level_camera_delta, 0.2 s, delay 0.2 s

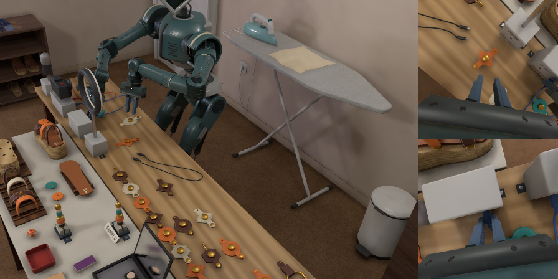R -511 1165 1756, -31 93 -19, -56 -1 83, 16. L -300 1075 1677, -14 95 -28, -91 -1 42, 24. Base. Camera 1211, 3 59 81, 100 -5 0

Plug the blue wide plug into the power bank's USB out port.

R502500501500500500513 L500500500500500500504 B500500500
